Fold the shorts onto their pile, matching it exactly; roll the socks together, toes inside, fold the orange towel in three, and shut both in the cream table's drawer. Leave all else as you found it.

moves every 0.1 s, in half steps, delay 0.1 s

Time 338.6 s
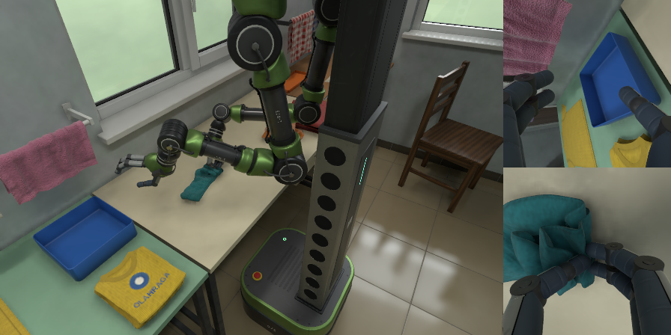C538 R451703508497600494548507588000t500495640i512507643m488508644e548642521 L399651430410544506544589514071t500544646i512456647m488457647e522639430

Rt500513493i500488495m500487494
Rt500514493m500486494
Rt500515492i500487494m500485494
R501498498
Rt500516492i500486494m500485493
Rt500516491
Rm500484493
Rt500517491i500486493
hold
Rm500484492
Ri500485493
R503496499t500517490m500483492
R503492499
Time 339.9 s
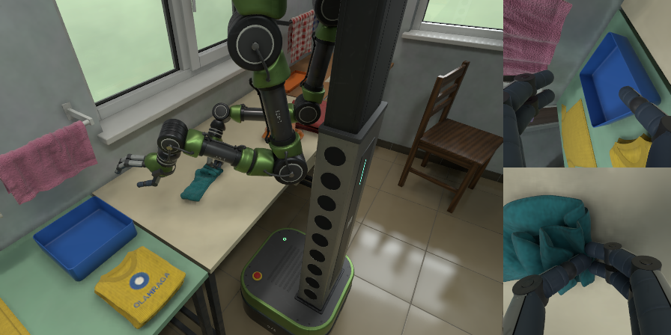C538 R451703508497600494548507588000t500496641i512507644m488508645e547642521 L399651430410544506544589514071t500544646i512456647m488457647e522639430

R501488498
R501484498
R499482497
R501484498
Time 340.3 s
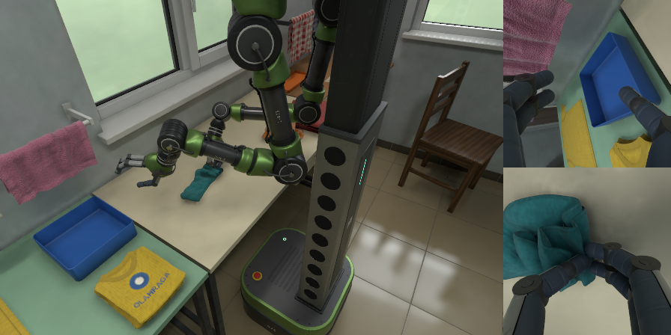C538 R451701507497600494548507588000t500496641i512506644m488507645e548642521 L399651430410544506544589514071t500544646i512456647m488457647e522639430

R501486498
hold
hold
hold
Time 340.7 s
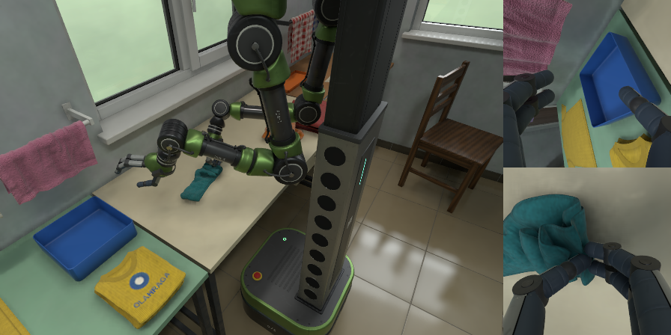C538 R451699507497600494548507588000t500496641i512506644m488507645e548642521 L399651430410544506544589514071t500544646i512456647m488457647e522639430

R501494498
R500492496
R500488493
R499486490
R496484486503500499500
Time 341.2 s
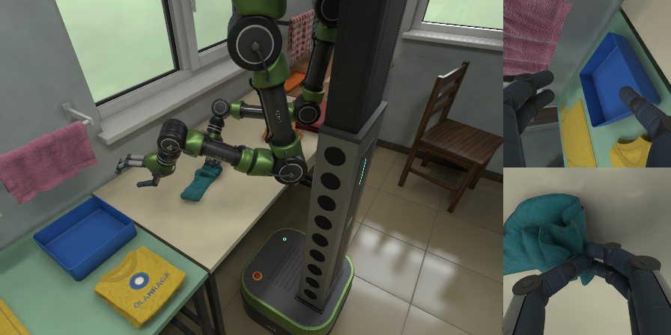C538 R451698507497600494548507588000t500496641i512506644m488507645e547642521 L399651430410544506544589514071t500544646i512456647m488457647e522639430

R493484484506500497500
R493486484513500494500
R492488486517500491500
R494490487514500492500
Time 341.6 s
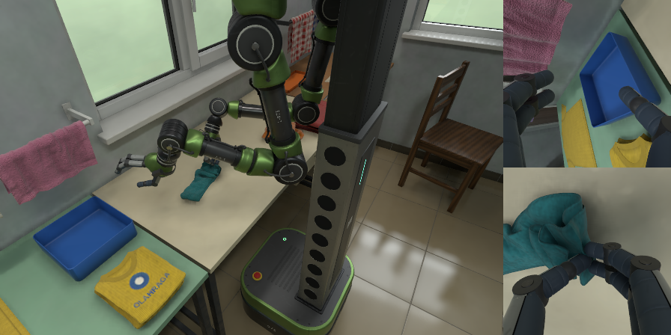C538 R450695504500600499548501588000t500496641i512506644m488507645e544641520 L399651430410544506544589514071t500544646i512456647m488457647e522639430

R496492491510500494500
R499494495506500497500
hold
hold
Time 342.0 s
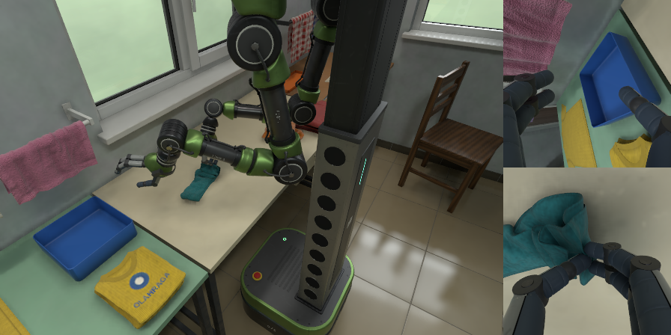C538 R449694503503600505548494588000t500496641i512506644m488507645e542641519 L398651429410544506544589514071t500544646i512456647m488457647e522639430

hold
R501496498503500499500
R499494495505498499500
R497488489506498497500
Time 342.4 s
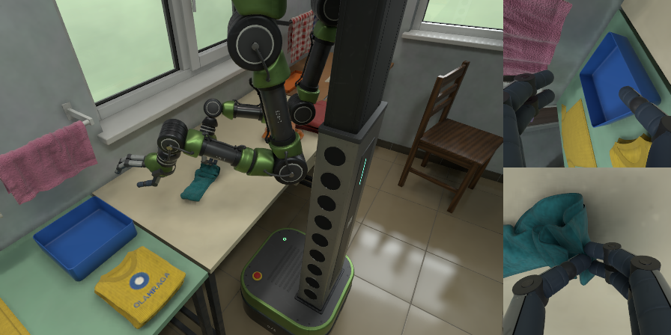C538 R448693502504600507548492588000t500496641i512506644m488507645e541641519 L399651430410544506544589514071t500544646i512456647m488457647e522639430

R495486485510496494500
R492486482513496494500
R489488480517496491500
R490490478520498489500
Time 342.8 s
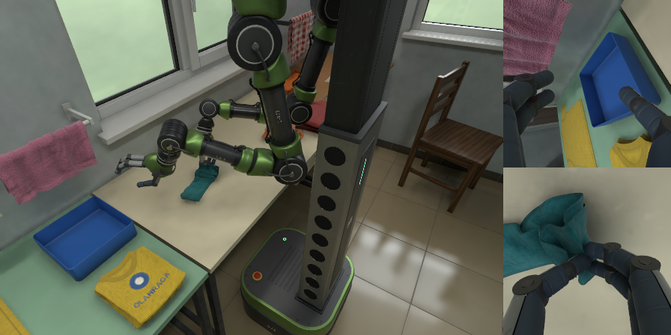C538 R447691500507599514545485588000t500496641i512506644m488507645e537640518 L399651430410544506544589514071t500544646i512456647m488457647e522639430

R487490474523498488500
R490494473525500489500
R488496472525500489500
R487498474525500489500
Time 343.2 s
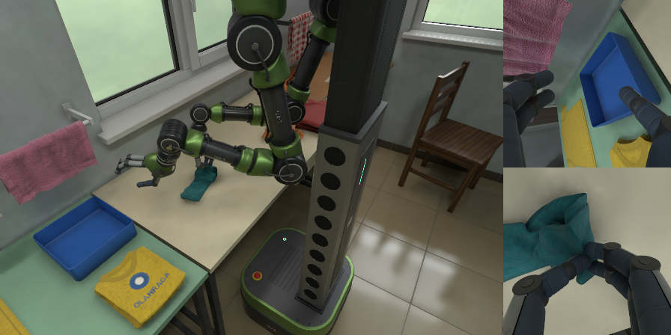C538 R445690496514595528543469585000t500496641i512506644m488507645e530637514 L398651429410544506544589514071t500544646i512456647m488457647e522639430

R487500474525500489500
R489504475523500488500
R489506475523500488500
R489508475522500490500
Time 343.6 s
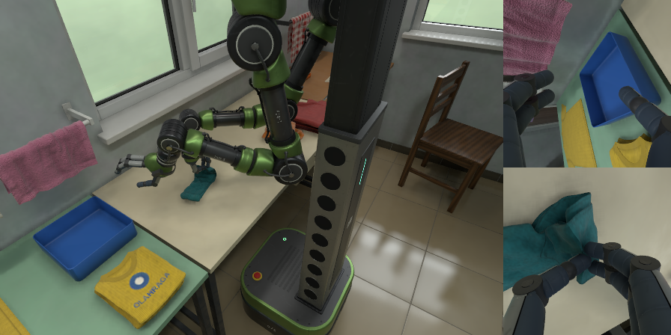C538 R442691491522587544539451578000t500496641i512506644m488507645e519632507 L398651429410544506544589514071t500544646i512456647m488457647e522639430

R488510477522500490500
R490512478519500490500
R491514479519500490500
R492514482517500491500
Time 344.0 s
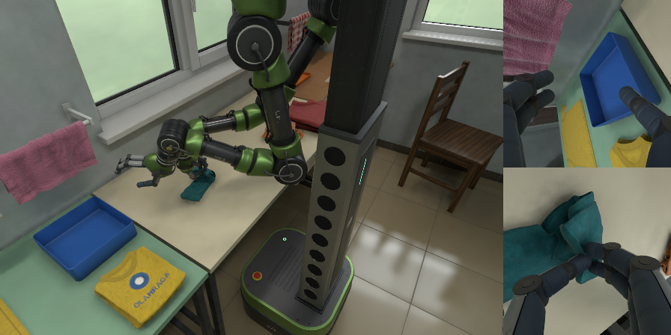C538 R440692487527580554536440571000t500496641i512506644m488507645e512628502 L398651429410544506544588514071t500544646i512456647m488457647e522639430

R496514484515500495500t500517490
R495512488512498495500
R498510492
R500506496504500498500
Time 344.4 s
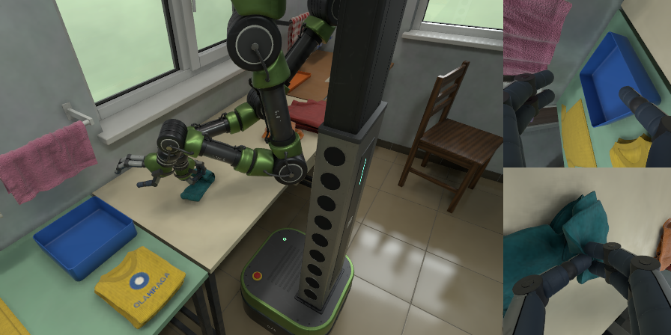C538 R439695485531573561532431565000t500496641i512506644m488508645e504620495 L398651429410544506544588514071t500544646i512456647m488457647e522639430

hold
hold
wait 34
R501502498
R501506498
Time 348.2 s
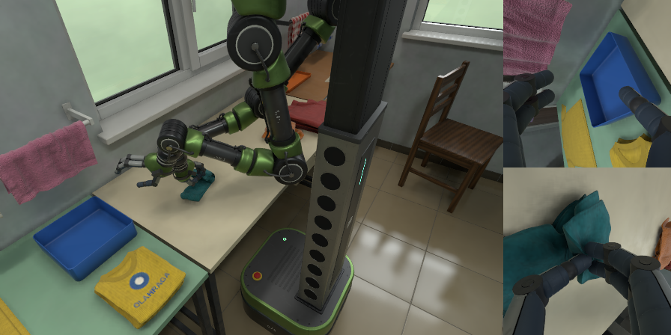C538 R439696484532572562532431565000t500496641i512506644m488508645e503620495 L398651429410544506544589514071t500544646i512456647m488457647e522639430

R499508497499500502500
R500510496496500502500t500515492i500487494m500485493
R500508496489500507500t500510495i500492496m500489495
R501504494481500510500t500507497i500494497m500491496
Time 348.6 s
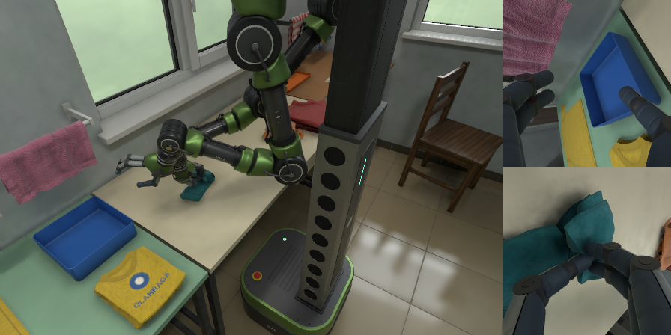C538 R438697483531573561533432565000t500496641i512506644m488508645e503620495 L398651429410544506544588514071t500544646i512456647m488457647e522639430

R500500496477500512500t500504499i500496499m500494498
R501500494477500512500t500495502i500503501m500502500
R500500496477500512500t500489504i500508502m500506501
R500498496477500512500t500488504i500508502m500507501
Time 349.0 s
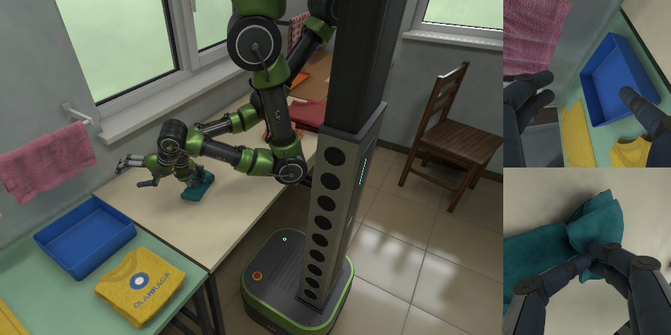C538 R438698482526582551537442573000t500495642i512507645m488508646e508624499 L399651429410544506544589514071t500544646i512456647m488457647e522639430

R500498496478500510500t500489502i500509501m500508501
R500498496478500510500t500494501i500505501
R499498495480500511500t500495500i500505500m500505500
R499498495480500511500i500504500m500504500
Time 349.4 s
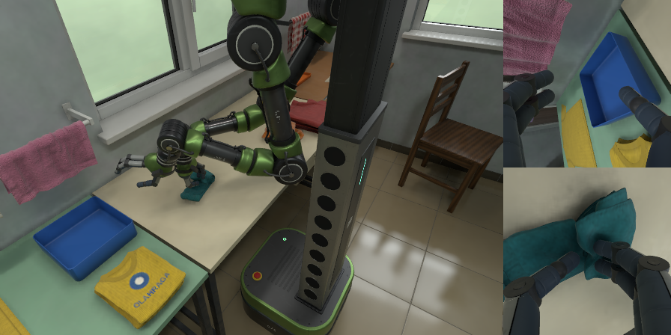C538 R437698481520590539540456580016t500482645i512516647m488516647e514629503 L398651429410544506544588514071t500544646i512456647m488457647e522639430

R500498496480500511500t500496500i500504500m500504500
R500498496478500510500t500497500i500504500m500504500
R500498496481500510500t500496500i500504500m500504500
R500498496481500510500t500496500i500504500m500504500
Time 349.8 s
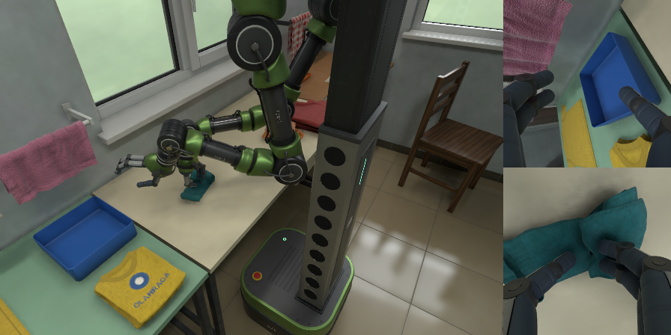C538 R436698479513596525543472586026t500478646i512521647m488521647e519633507 L399651429410544506544589514071t500544646i512456647m488457647e522639430

R499498495481500510500t500496500i500504500m500504500
R499496495481500510500t500496500i500504500m500504500
R500496496483500509500t500497500
R500494496483500509500t500497500i500504500m500504500
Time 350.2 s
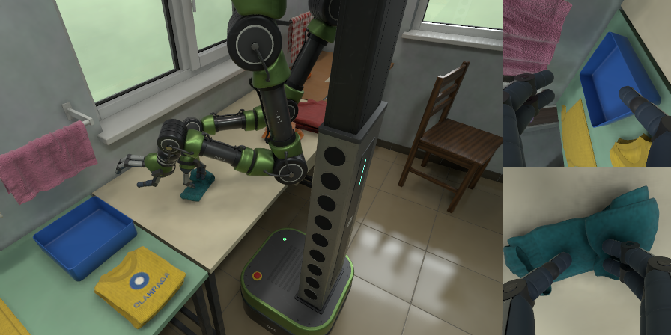C538 R436698478508599515544483588034t500474646i512525647m488525647e522634509 L398651429410544506544589514071t500544646i512456647m488457647e522639430

R501494498483500509500t500497500
R501490498483500509500
R503490499487500506500
R502486501491500504500m500501500
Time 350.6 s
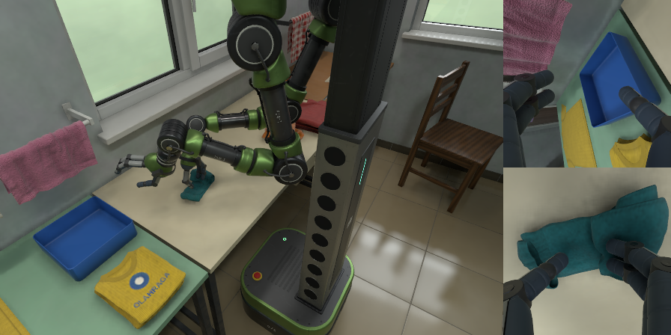C538 R435697477502600505545495589041t500470646i512529647m488529647e526636512 L398651429410544506544589514071t500544646i512456647m488457647e522639430

R502482501494500503500
R503478502494500503500t500499500i500501500m500501500
R503476502
R503476502496500502500
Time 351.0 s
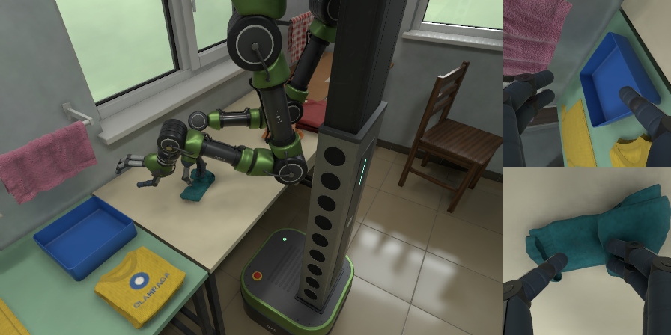C538 R435694477499600499545501589043t500470646i512529647m488529647e528637513 L398651429410544506544589514071t500544646i512456647m488457647e522639430

R503478502496500502500
R503484502
R502490501497500501500
hold
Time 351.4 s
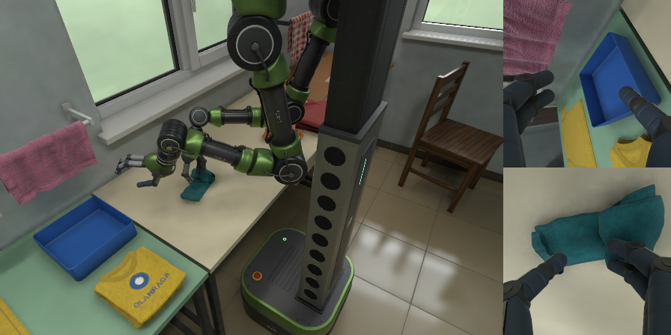C538 R435690478498600497545503589044t500469646i512530647m488530647e529637513 L399651429410544506544589514071t500544646i512456647m488457647e522639430

hold
hold
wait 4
R507496508499500502500
R510492515496500502500
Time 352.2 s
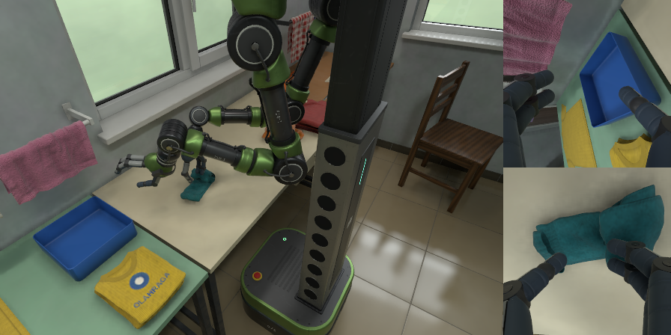C538 R435690478498600497545504589044t500469646i512530647m488530647e529637513 L399651429410544506544589514071t500544646i512456647m488457647e522639430

R516490525493498505500
R520490534490498506500
R524492542488498505500
R527494545487498506500
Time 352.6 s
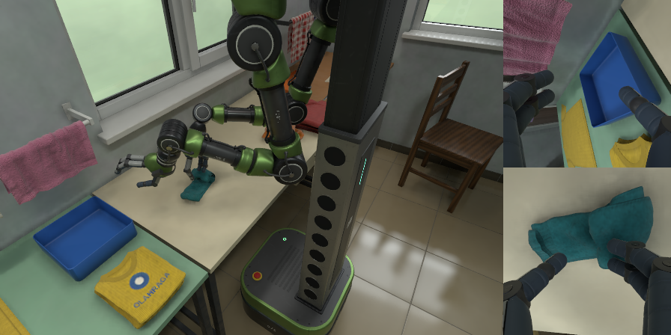C538 R438688482495600492544509589044t500469646i512530647m488530647e534639516 L398651429410544506544589514071t500544646i512456647m488457647e522639430

R526498547488498505500
R526504547490498506500
R523506543491498504500
R524510539494498503500
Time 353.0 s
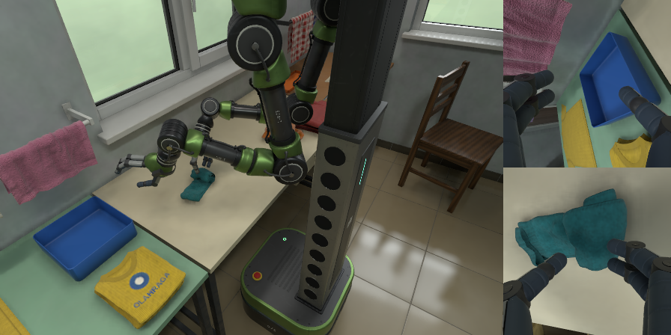C538 R441688490493599485542517589044t500469646i512530647m488530647e539640519 L399651430410544506544589514071t500544646i512456647m488457647e522639430

R519510532495498501500
R514508524496498502500
R508504514
hold
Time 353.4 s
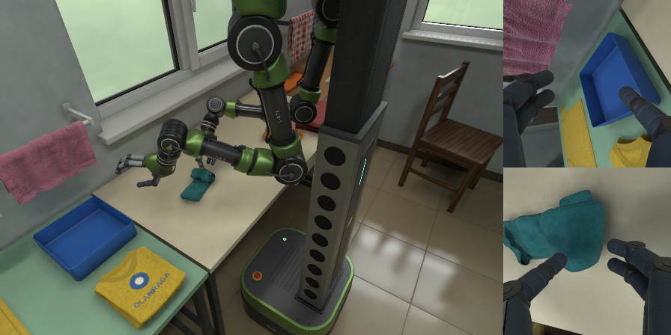C538 R445690496491598481541521589044t500469646i512530647m488530647e544641520 L399651430410544506544589514071t500544646i512456647m488457647e522639430

hold
hold
L503496488500496500500
L503496471500492500500
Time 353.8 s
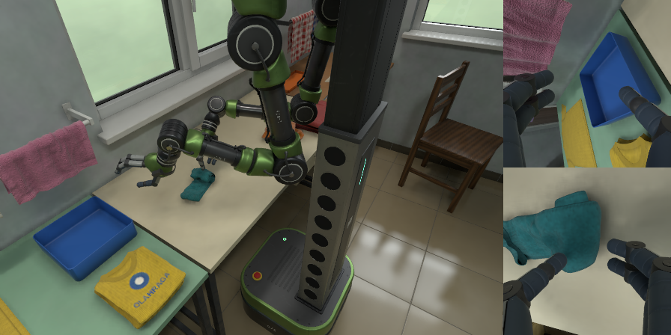C538 R445690497491598481541521589044t500469646i512530647m488530647e544641520 L399651429410544506544589514071t500544646i512456647m488457647e522639430

L502494453500486500500
L502494436500482500500
L501492422500478500500
L501492413500476500500
